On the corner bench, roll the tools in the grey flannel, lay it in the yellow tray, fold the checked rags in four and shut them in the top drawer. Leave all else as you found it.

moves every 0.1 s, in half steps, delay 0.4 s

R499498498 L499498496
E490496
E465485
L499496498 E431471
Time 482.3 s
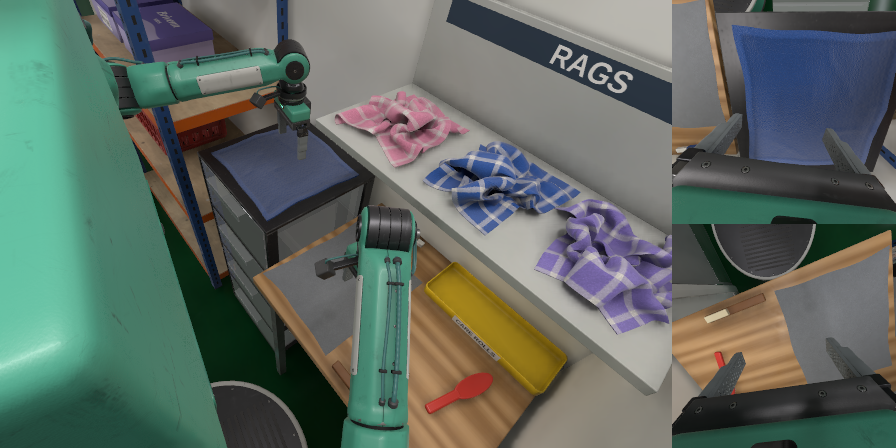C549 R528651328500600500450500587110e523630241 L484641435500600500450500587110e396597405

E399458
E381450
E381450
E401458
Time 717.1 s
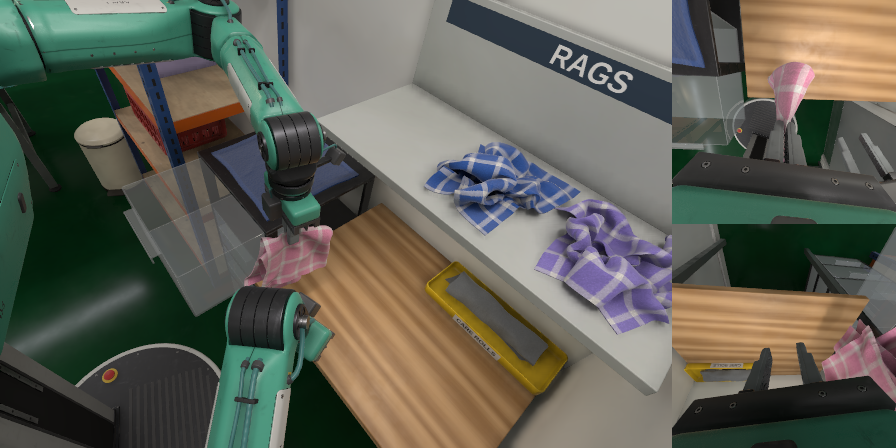C549 R503643310524590535417500556034e480623203 L493625345500600500553500415003e447570426

L497500501
hold
hold
hold
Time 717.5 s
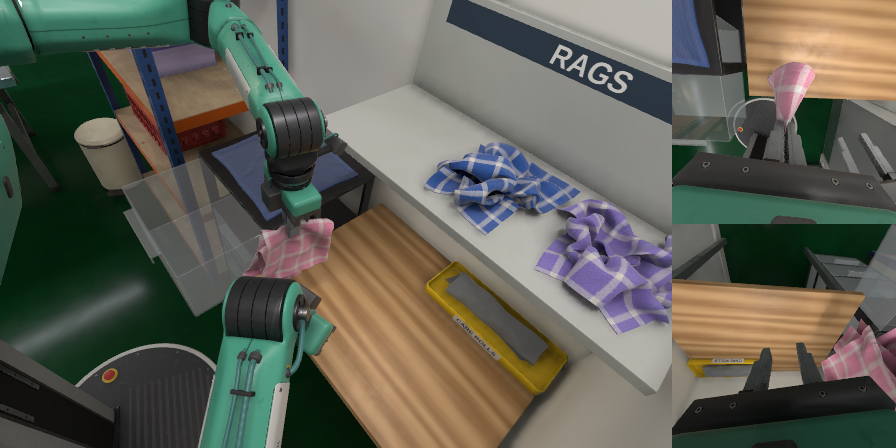C549 R503639310524590535417500556034e479616202 L493621345500600500553500415003e447563426

R500498500 B499500500
R502498501 B498499501
R505498504 B496497502
R506496507500502500500 B494496503
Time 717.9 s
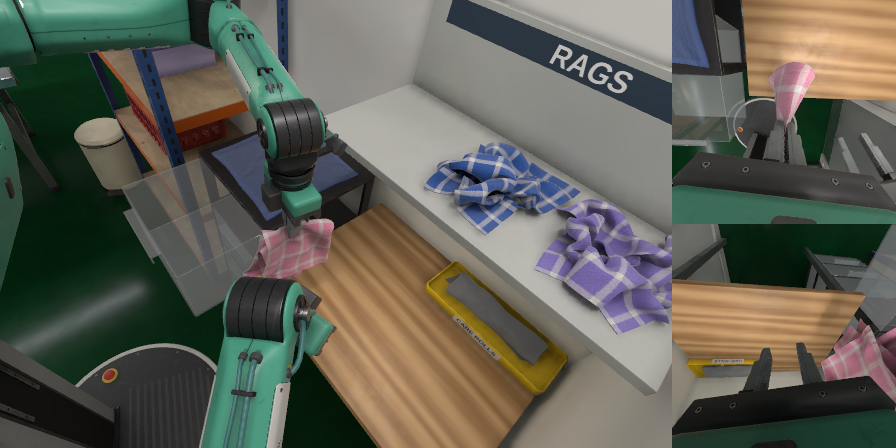C549 R503639310524590535417500556034e479616202 L493622345500600500553500415003e447564426

R508498506 B492496504
R510498507500502500500 B491495505
R513498510500502500500 B490494506
R517498512 B489493506
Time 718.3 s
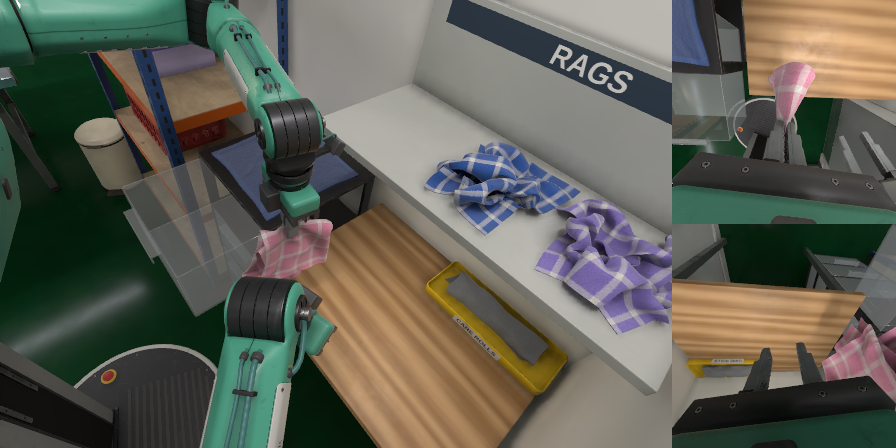C549 R504639310524590535417500556034e479616202 L492622345500600500553500415003e446564425

R519498511500502500500 B488493506
R519496511500504500500 B487492507
R519496511 B486492507
R518496513501504498500 B485491508
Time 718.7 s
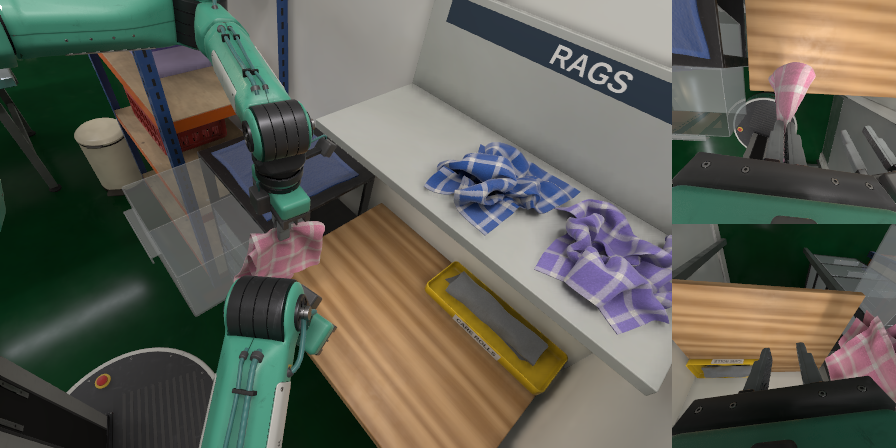C549 R503639310524591535417500556034e479616203 L488621343500600500554500416003e441564423

R521498512 B485491508
R521498512500502500500 B486491508
R521498512500502500500 B486492507
R520498514500504500500 B487492507
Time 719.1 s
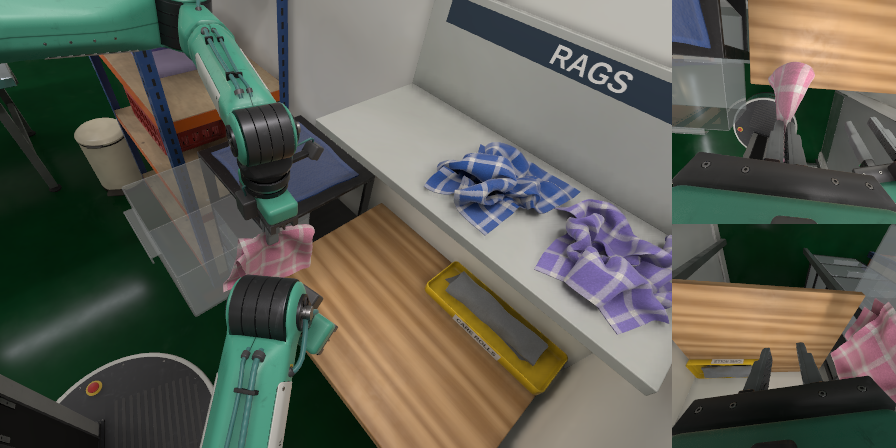C549 R504639310523591535417500556034e479616203 L484622341500600500556500417003e435564419

R519498512 B487492506
R515498510 B488493506
R514498507500502500500 B489494506
R511496508 B491495505
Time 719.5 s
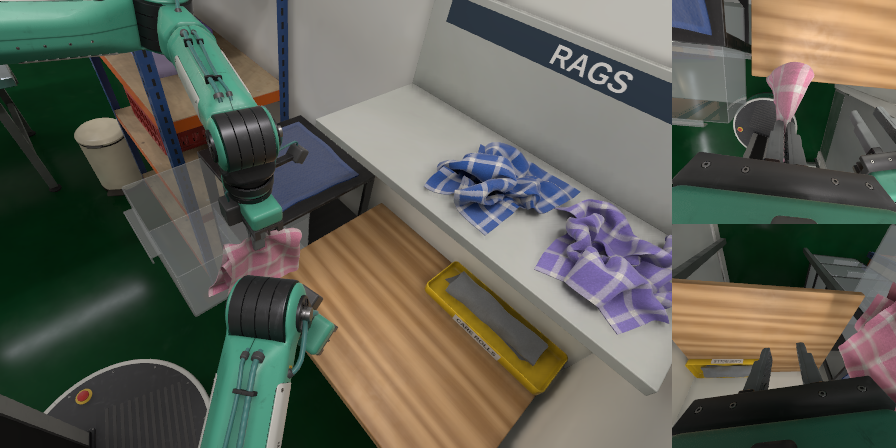C549 R504639310523591535417500556034e478616203 L478622337500600500558500419003e428564415

R511498508501502498500 B492495504
R508500506 B494496503
R504498505500502500500 B495497503
hold
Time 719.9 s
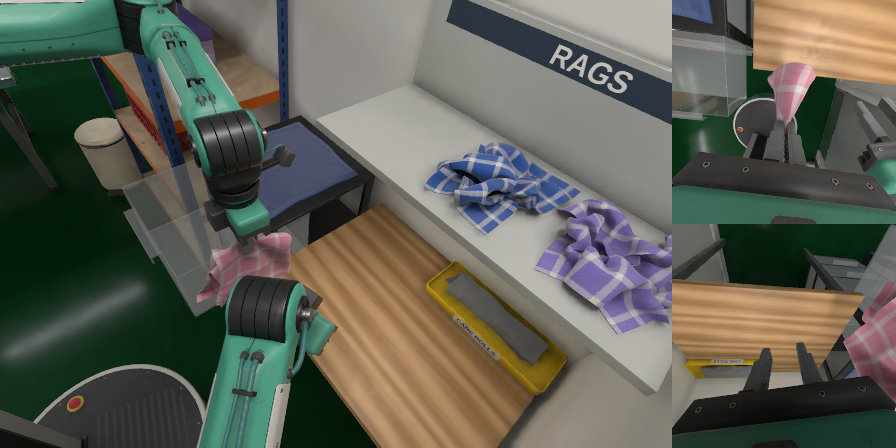C549 R504639310523591535417500556034e477616203 L474621334500600500559500420003e422564412

hold
hold
hold
hold
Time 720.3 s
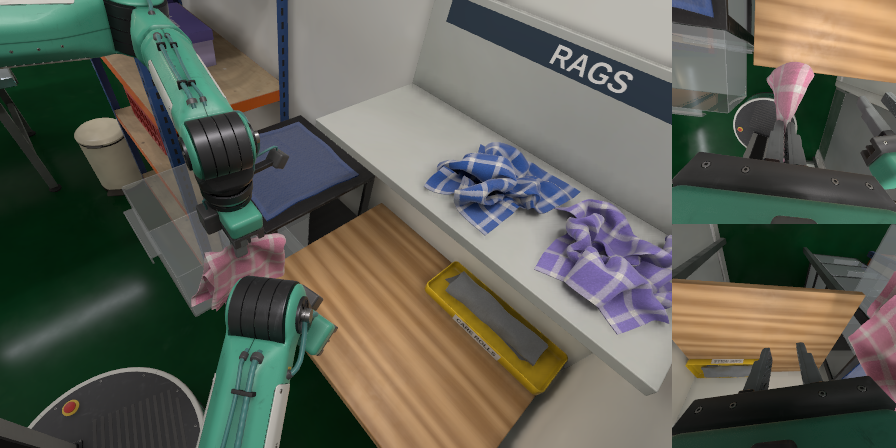C549 R504639310524590535417500556034e476616203 L472621333500600500560500420003e419564409

hold
hold
hold
hold
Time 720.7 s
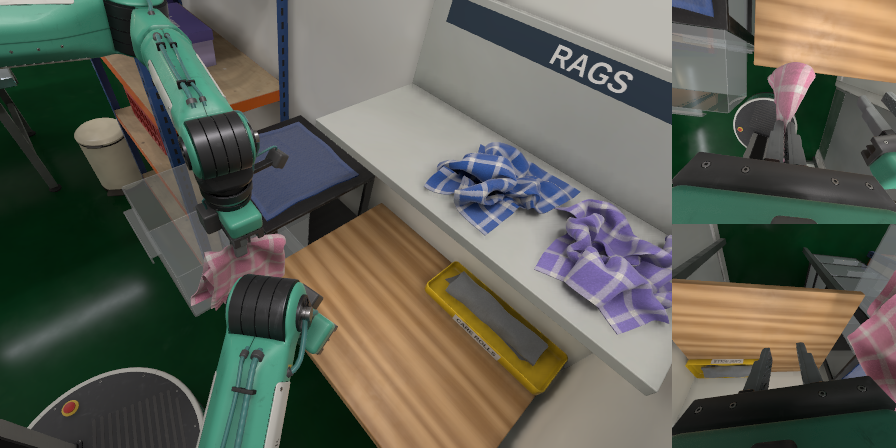C549 R504639311524591535417500556034e476616203 L472622333500600500560500420003e419564409

hold
hold
L485504515502498501500
L471512532504498502500
